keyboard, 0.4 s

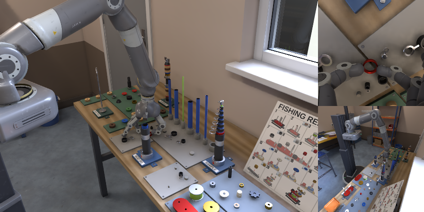R -83 751 1168, -4 100 1, -99 -4 14, 24, tips 0 -26 158, 30 110 168, 0 21 160, -30 110 168. Base. Camera 763, -2 46 89, 100 4 0

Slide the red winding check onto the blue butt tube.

> d1 r59 s4 e14 x15 index 0 -10 6 middle 0 -1 0 ring 0 -10 6
